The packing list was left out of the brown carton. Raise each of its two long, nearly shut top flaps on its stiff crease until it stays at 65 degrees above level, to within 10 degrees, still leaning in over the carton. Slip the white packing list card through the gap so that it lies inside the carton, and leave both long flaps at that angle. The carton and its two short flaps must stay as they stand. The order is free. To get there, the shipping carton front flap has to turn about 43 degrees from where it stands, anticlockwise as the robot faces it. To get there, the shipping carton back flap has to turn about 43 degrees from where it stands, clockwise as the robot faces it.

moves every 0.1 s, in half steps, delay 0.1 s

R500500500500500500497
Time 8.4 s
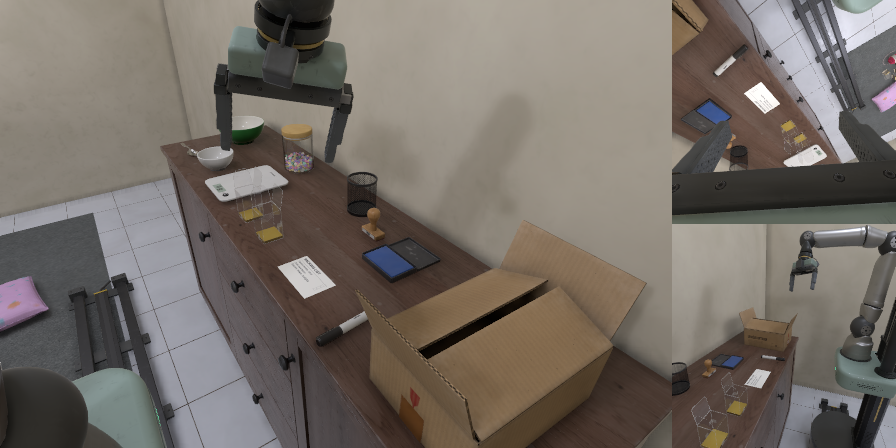C532 R482545366480593529402482491110e420491296

R508504498498492498500
R520512495496480494495
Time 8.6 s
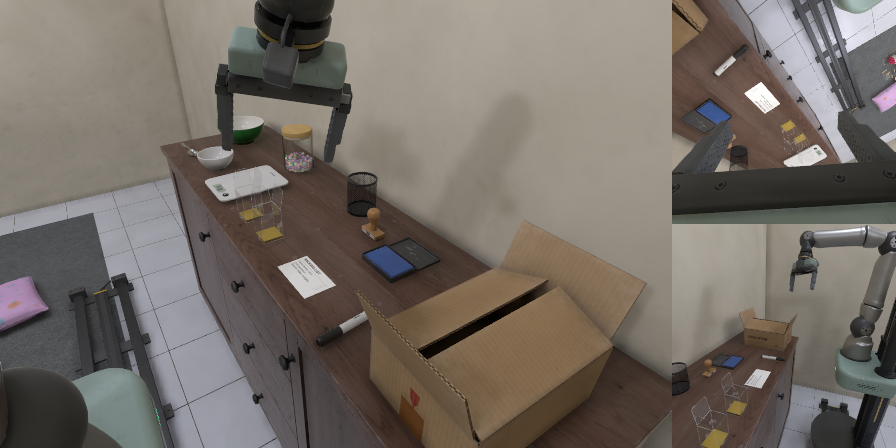C532 R482545366480594529402482490107e420491296

R532518492494472492500
R535520490493468490495
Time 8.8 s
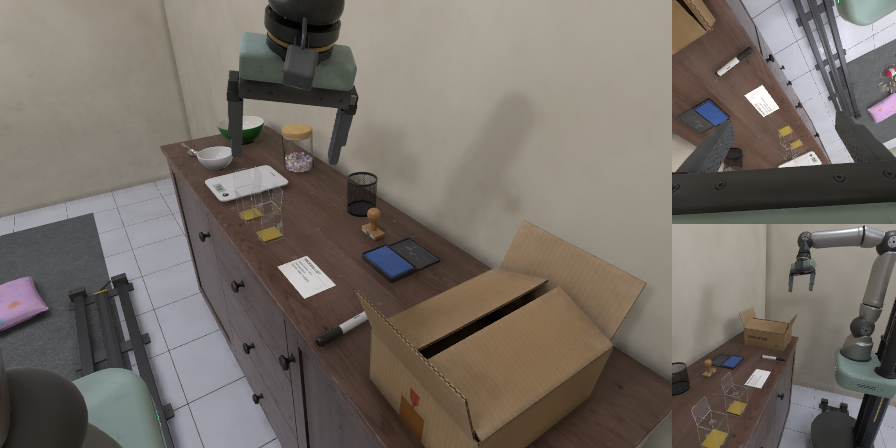C532 R485547365480595525403484481103e422491298

R537520490493466488500
R537520490493466488496
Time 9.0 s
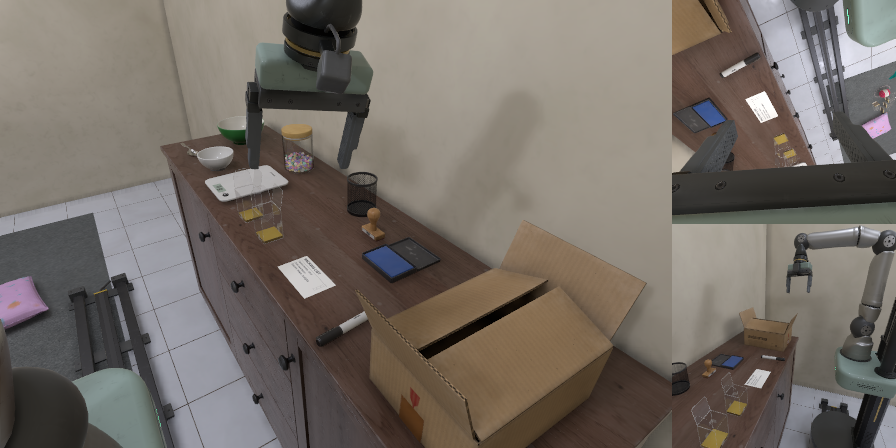C532 R489549364481596520406487469098e425491300

R539520490493466488500
R539520490493466490496
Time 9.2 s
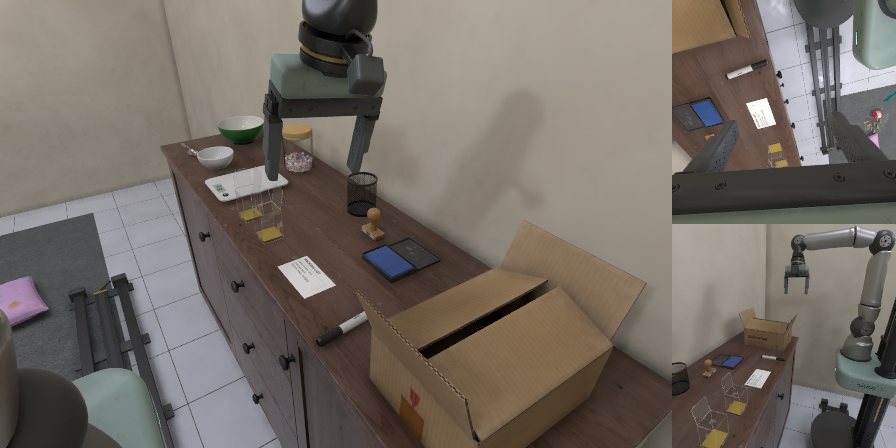C532 R493551363483597515410491457094e428491303

R537520490491466490500
R538520492491466488496
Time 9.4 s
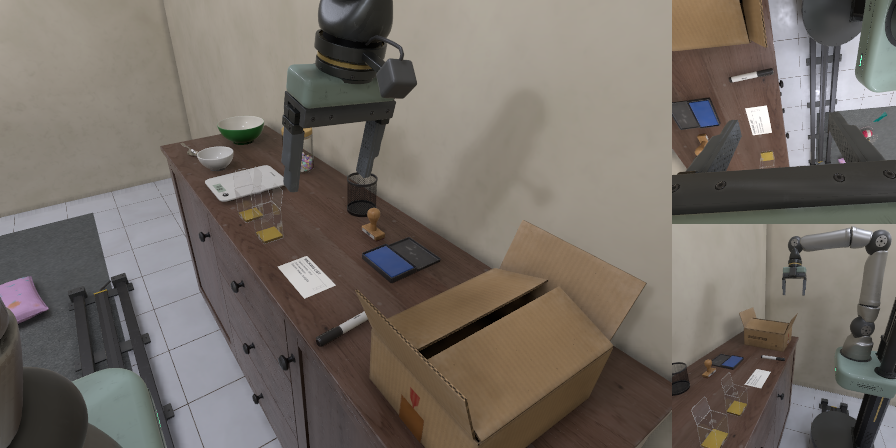C532 R498553362484598511416493446090e431491305

R538520492493466488500
R539520490493468488496
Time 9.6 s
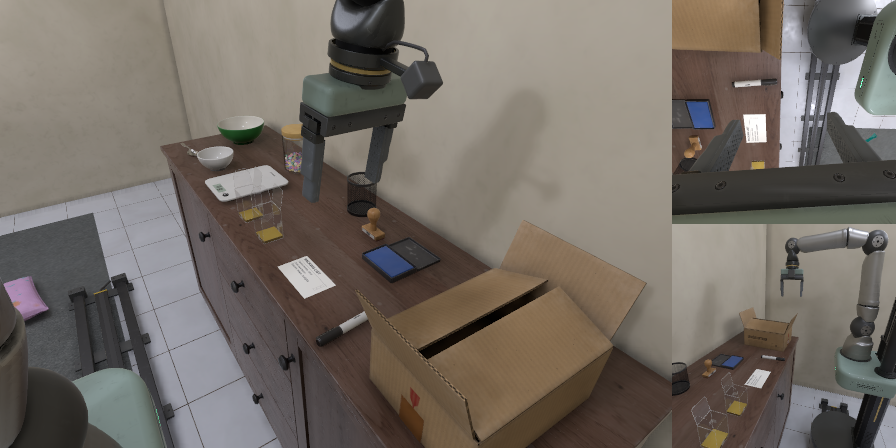C532 R502556361488599506424494435086e433491308

R541520490493468488500
R539518490493466490496
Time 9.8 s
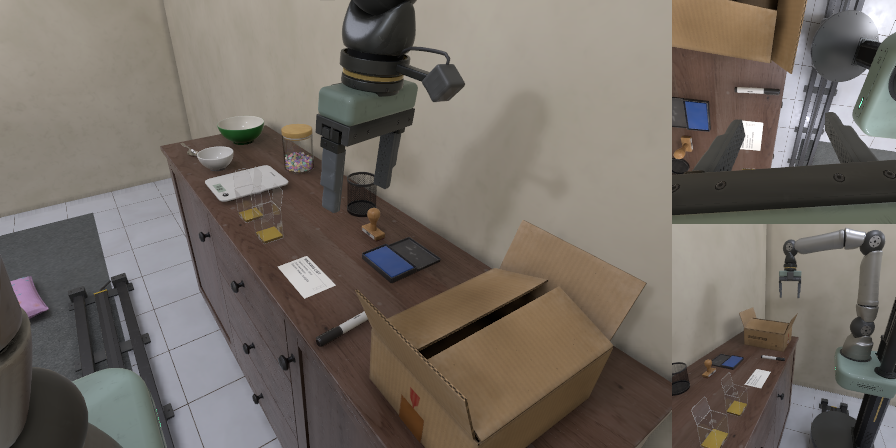C532 R506558360492600502433496426082e435491309

R540518492493466490500
R540520492493466488495
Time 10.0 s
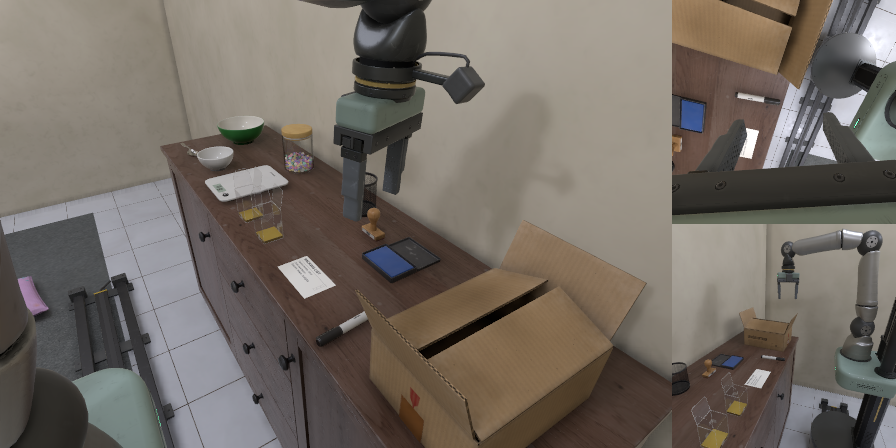C532 R511560359495600499443496418078e437492311

R540520492491466488500
R539518490491466488496
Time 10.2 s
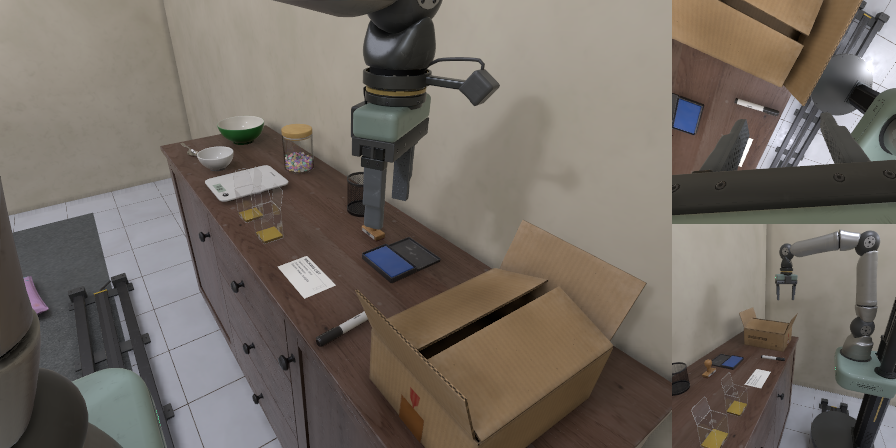C532 R515562358500600495455496411073e439492313

R540520492493466488500
R540520492493466488496
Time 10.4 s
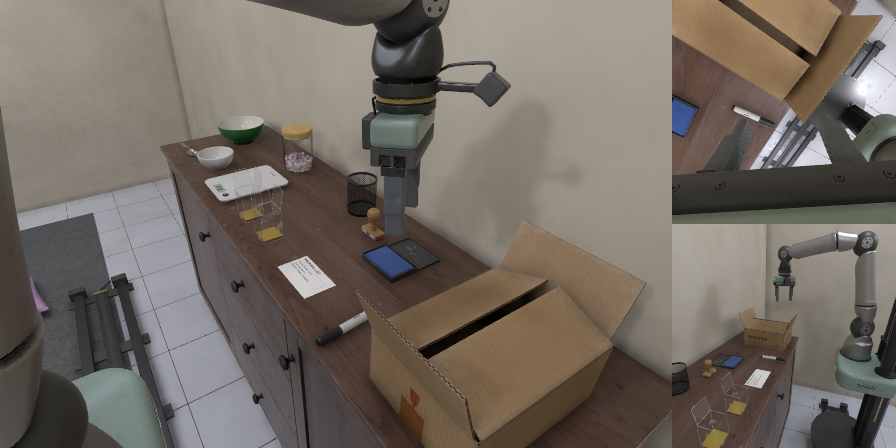C532 R520564357505600493467495406069e441492314

R540518494493466488500
R540518494493466490496
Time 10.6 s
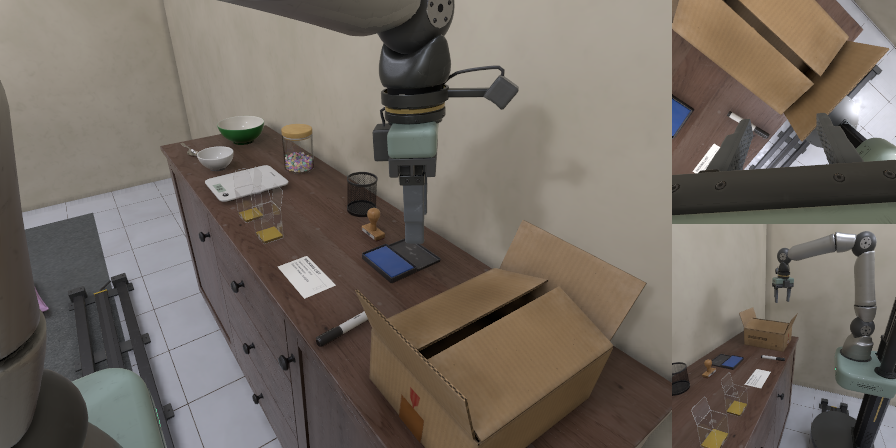C532 R525567356510599491480493402065e442493315

R540518492493466490500
R542518492491466488496
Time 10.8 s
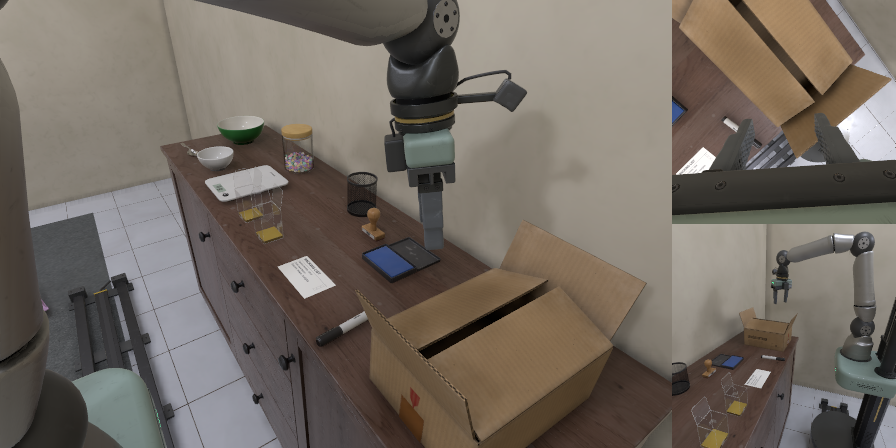C532 R529569355515598490493491401061e443493316

R540518494493466488500
R540520496493466488495
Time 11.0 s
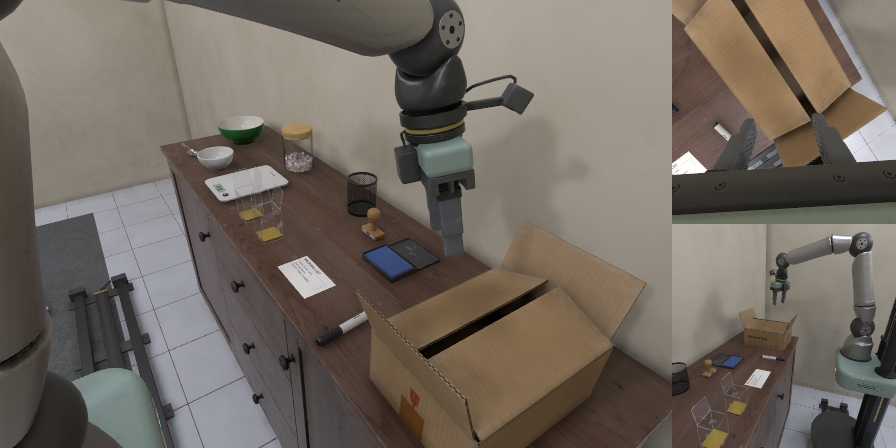C532 R534571355521597490505488401057e445493316

R540518494493468488500
R540518494493468488496
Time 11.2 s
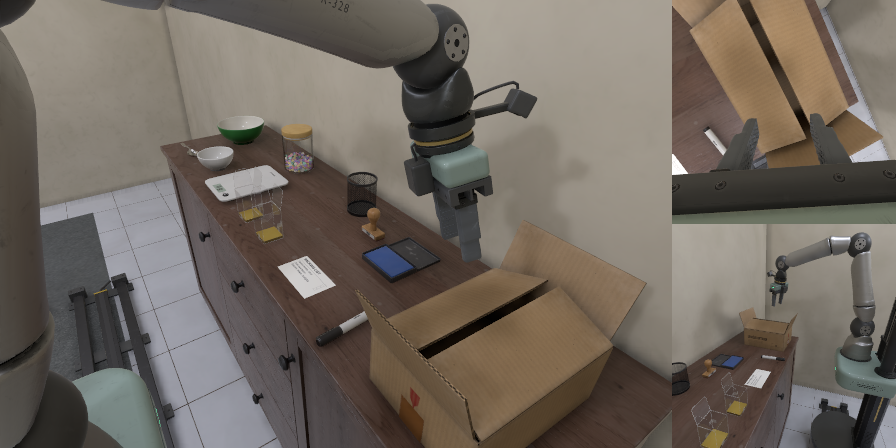C532 R538573354526596490518485403052e446494317

R540518494493466488500
R540518496493466490497
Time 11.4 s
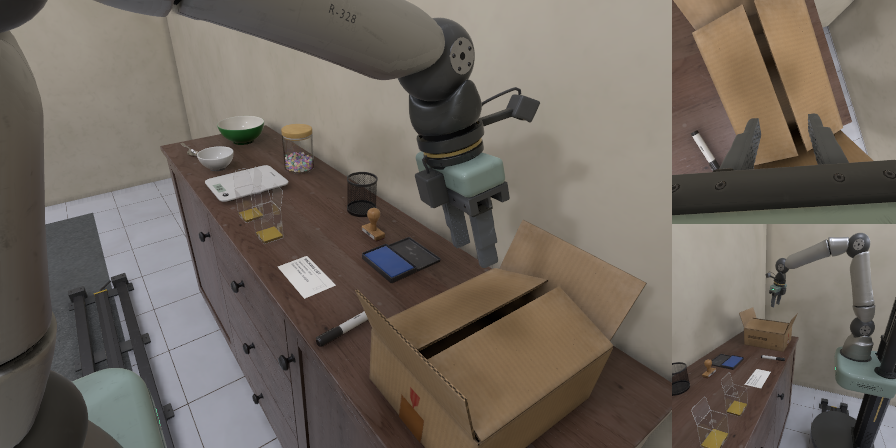C532 R543575353532595492529482406048e447494317

R536516496493468490500
R534514494493472490500
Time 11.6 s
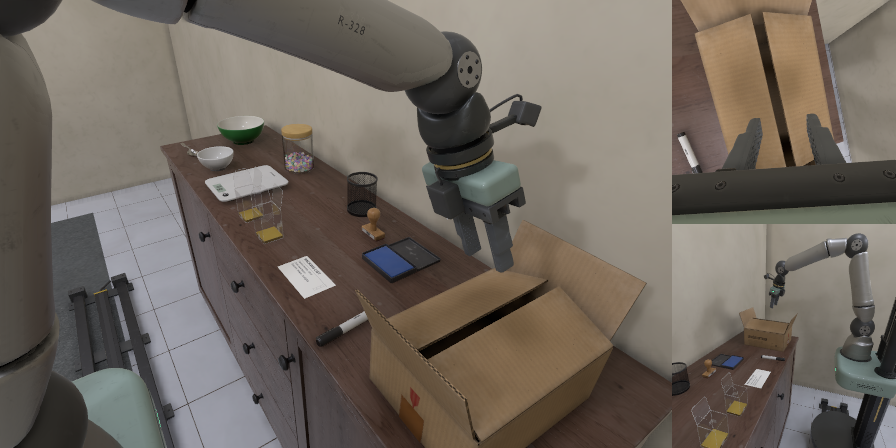C532 R547577353536593494541478411045e449495318

R522510497496480492500
hold
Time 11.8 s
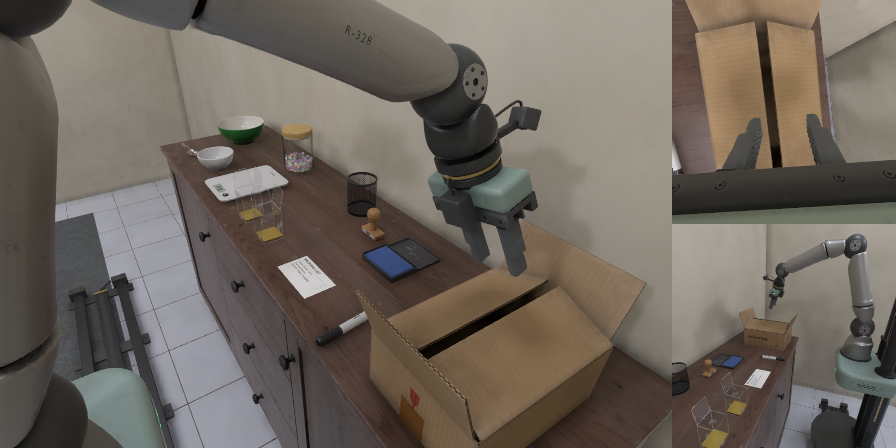C532 R550578352540592495549475416045e450495318

hold
hold
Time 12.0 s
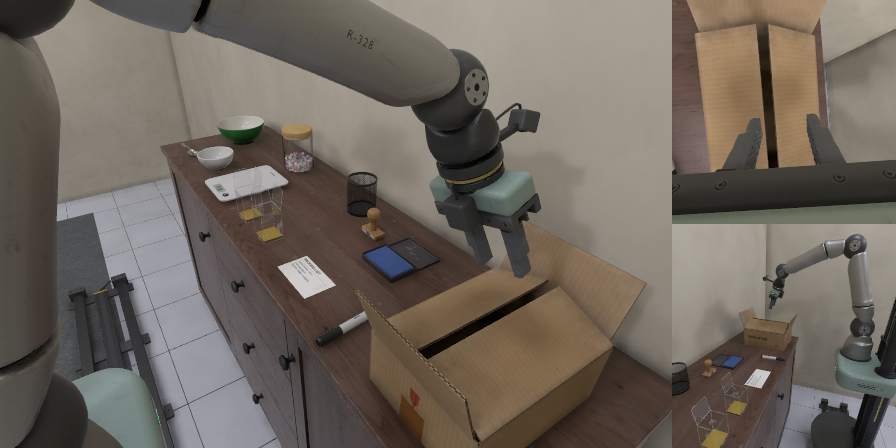C532 R551579352540591496550474417045e450495318

R502504498
R508530494
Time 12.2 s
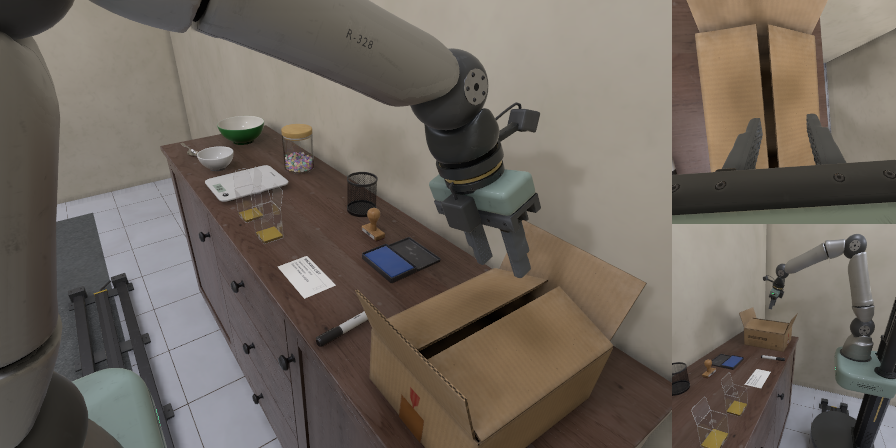C532 R551579352541591496550474417045e450495318

R515560489500502502500
R523578489
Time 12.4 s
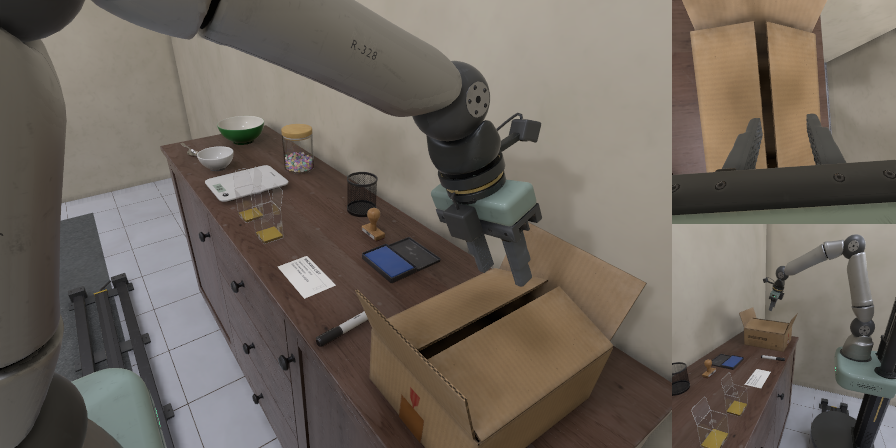C532 R553586351540592496550474417045e454496319

R526578491
R522564493
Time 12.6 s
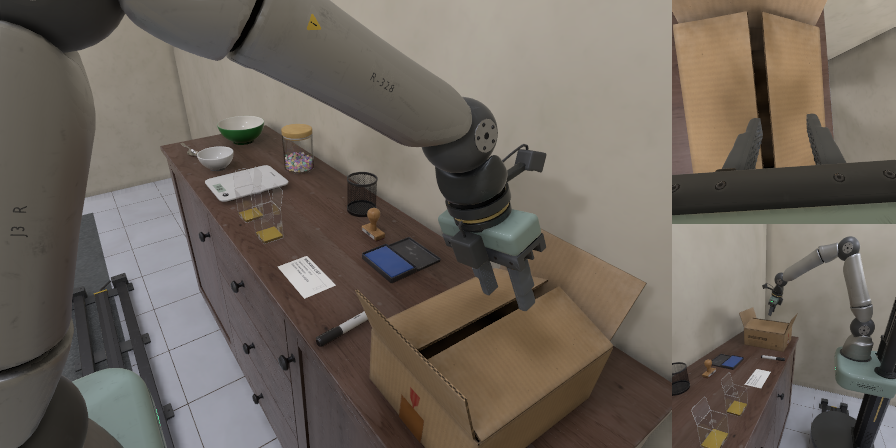C532 R555592350540592495549475417045e456497321

R518548495
R514536497
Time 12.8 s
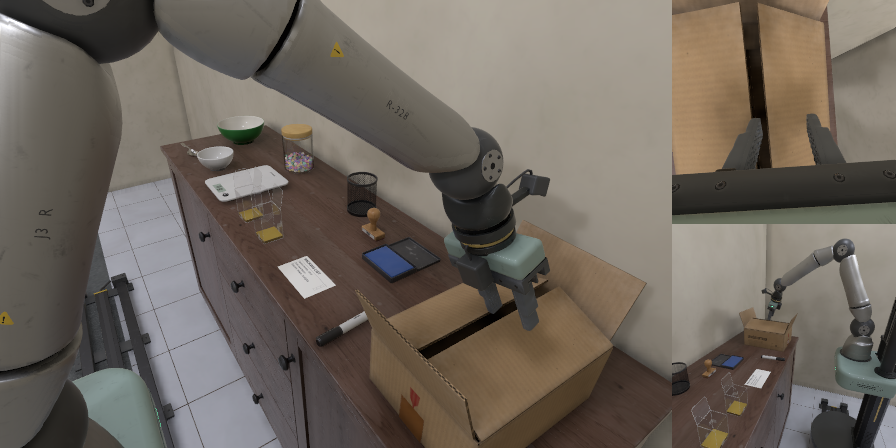C532 R557599350540592495549475417045e460499323

R514530499
R510518497
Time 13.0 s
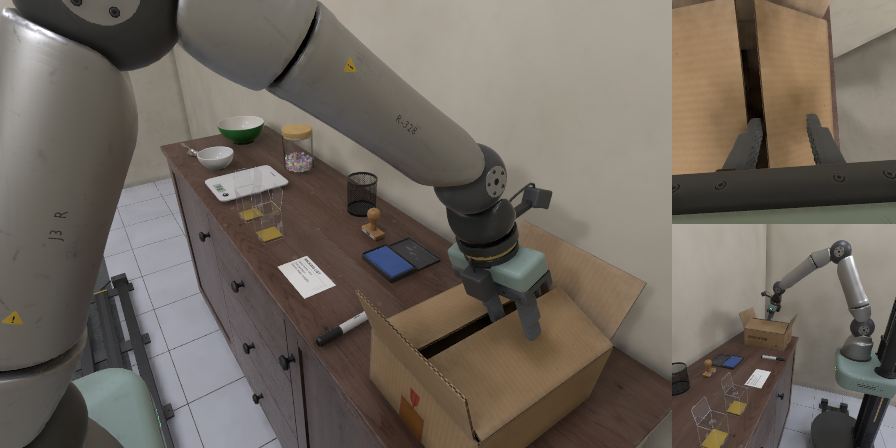C532 R559603349540592495549475417045e463501324

R504502496
R502488494
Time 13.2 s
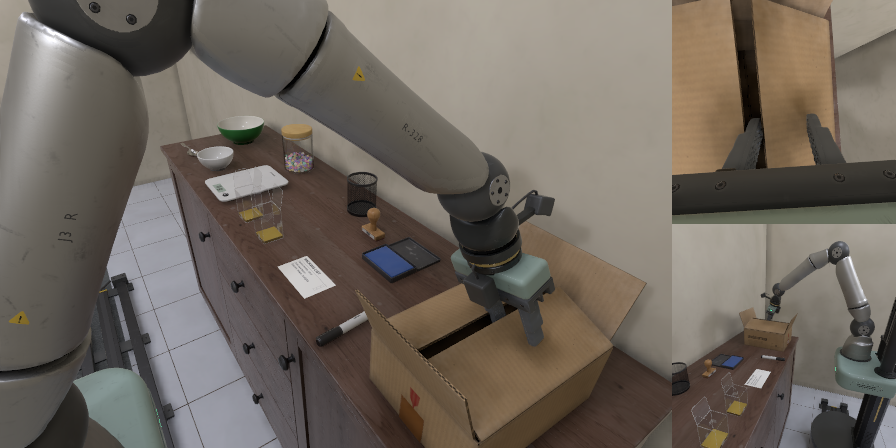C532 R560604349540592496549475417045e465502325

R502480492
R503474490
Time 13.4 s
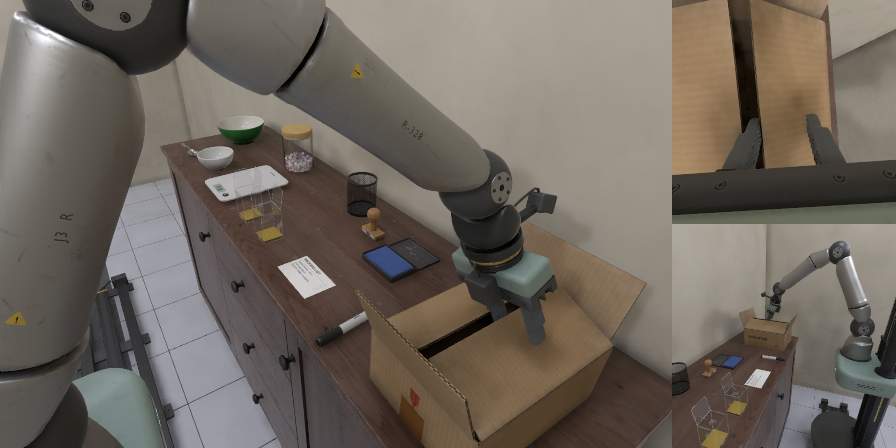C532 R560603348540592496550475417045e465501324

R507472488
R509472485
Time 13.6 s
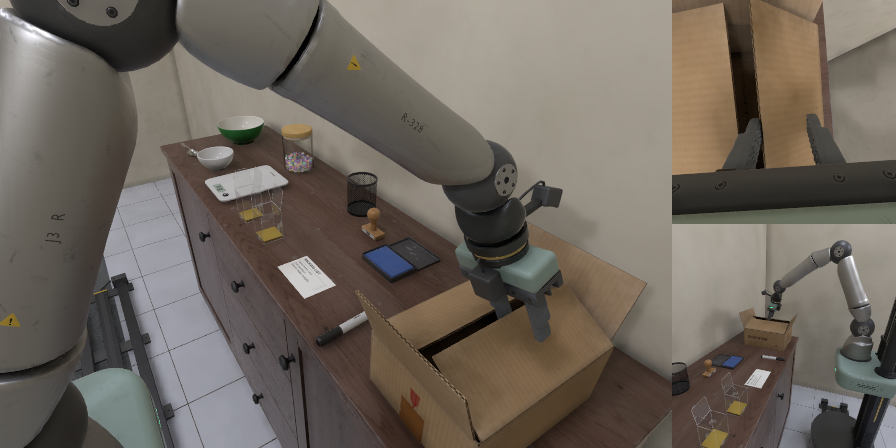C532 R560599347540592496549475417045e464501323

R509470483502502502500
R509474479506502504500
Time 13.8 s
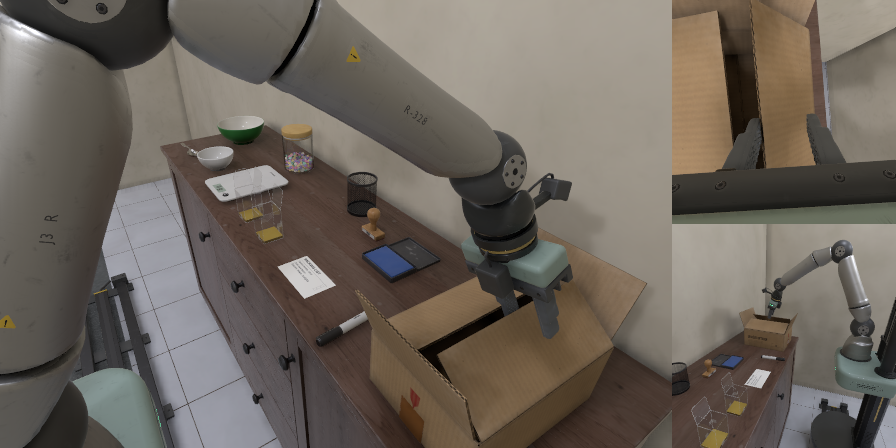C532 R562596345540592496549475417045e463500322

R513478479508500504500
R513482477510500505500
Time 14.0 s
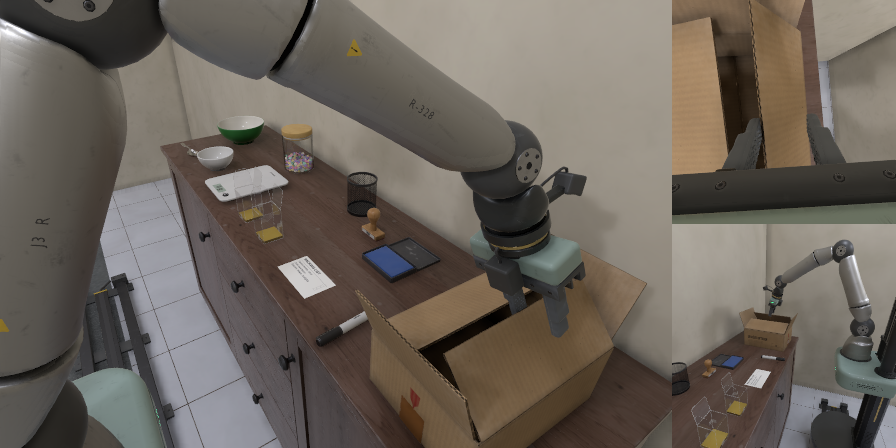C532 R563594343538592498549478416045e463500320

R513488479510500507500
R513490481510500507500
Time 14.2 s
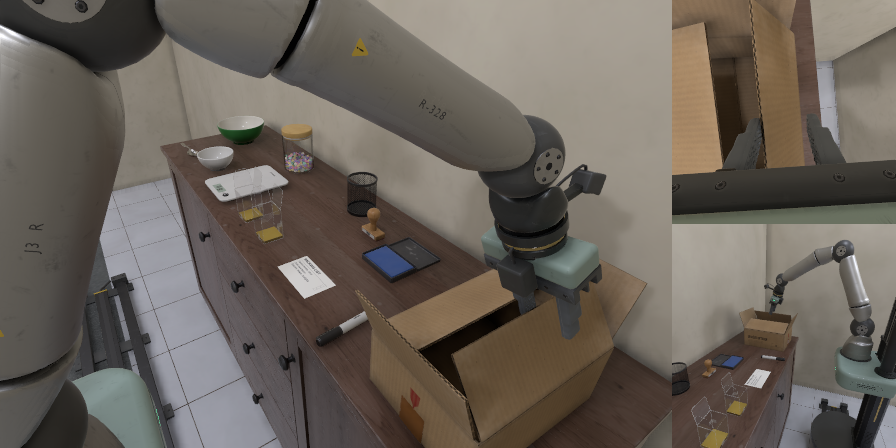C532 R564592341536593502550483415045e463499318

R507490486512500505500
R493474490512500505500
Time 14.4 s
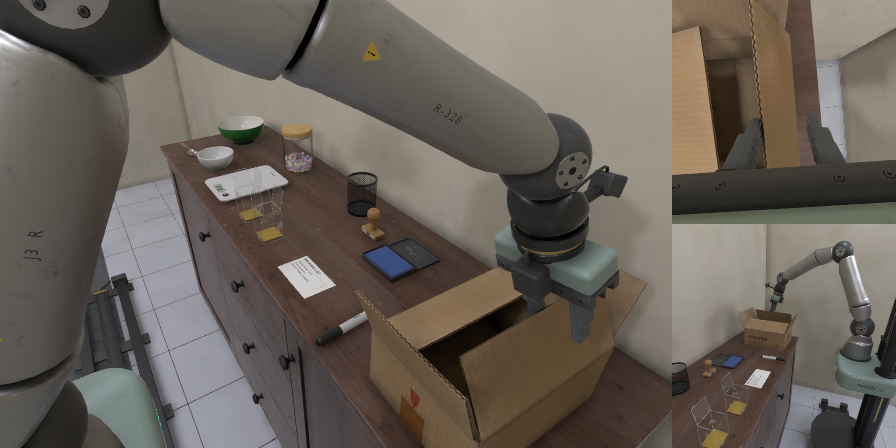C532 R565591339533594506550487414045e465500316

R480458501512500507500
R467462526517500509500
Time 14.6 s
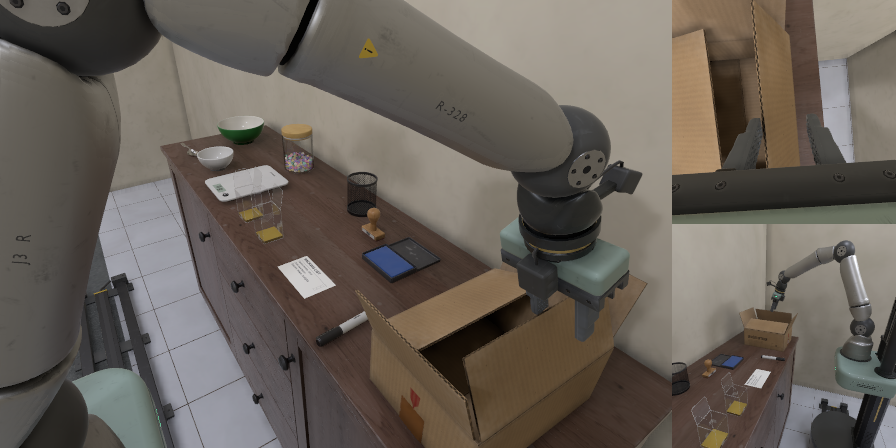C532 R564587338531594510550493414045e464499313

R459476552521500513500
R458502566523500515500
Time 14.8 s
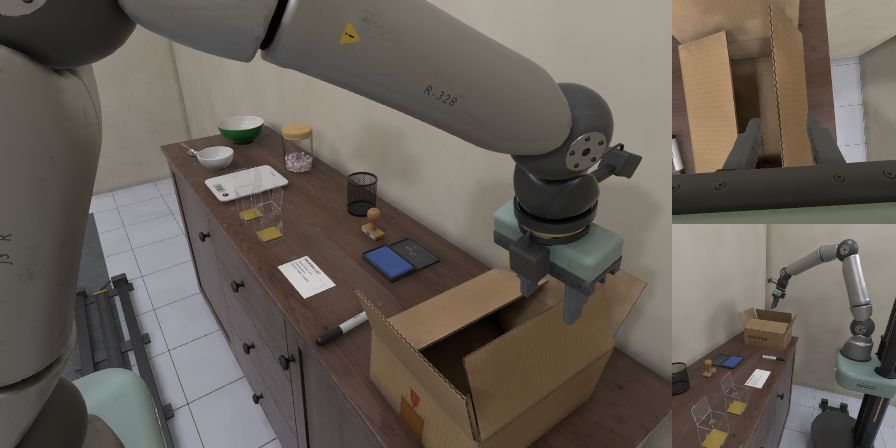C532 R560583342527595517550501414045e462498312

R462526568523500513500
R473550556521500511500
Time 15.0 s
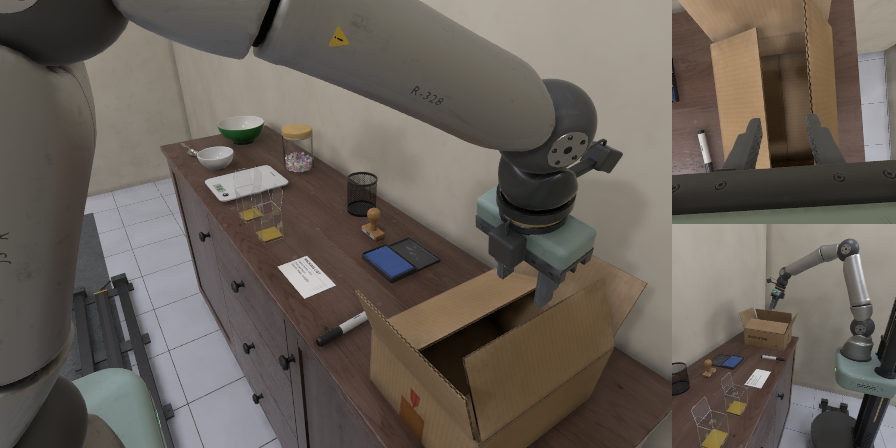C532 R555584350522594525550511414045e461498312

R484566543517500509500
R492568533512498507500
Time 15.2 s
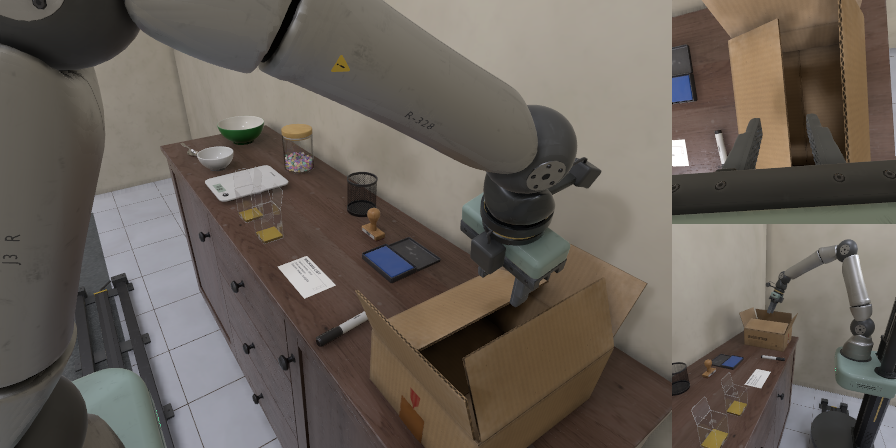C532 R553591355518593532549519415045e462498312

R496560528510498505500
R499550522
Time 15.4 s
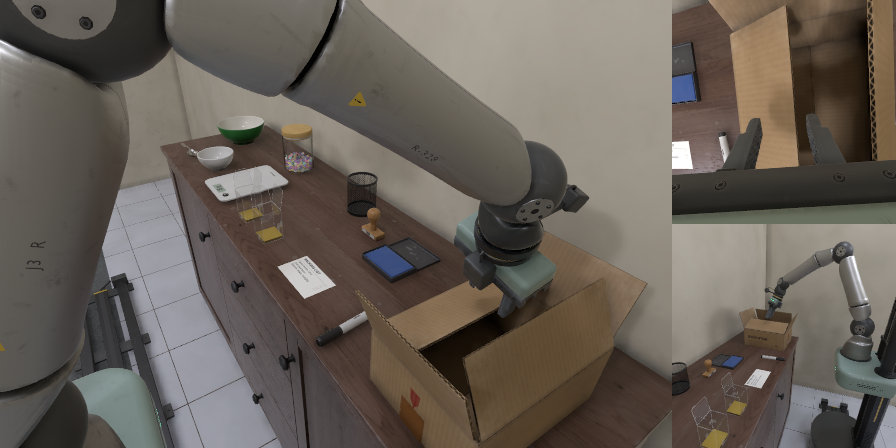C532 R552598359516592536550524417045e466500313

R503540518
R501520514
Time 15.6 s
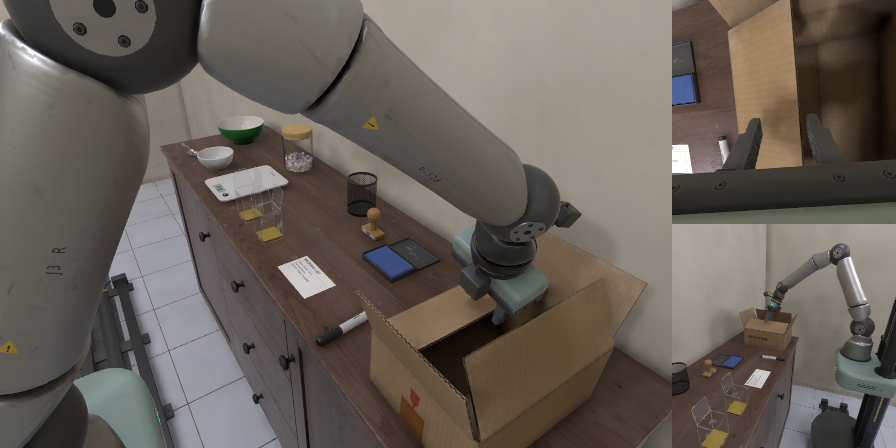C532 R552603361515592537549526417045e470502313

R497504510
R494488508
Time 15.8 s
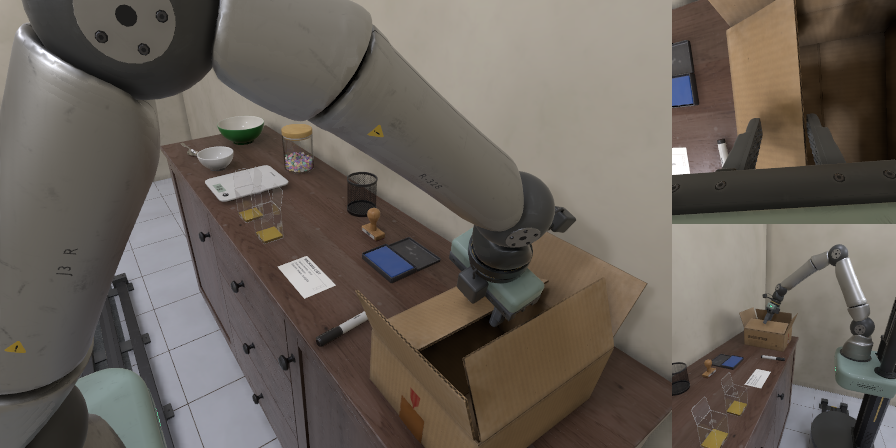C532 R552605363515592537549526417045e472503314

R494478508
R494472508
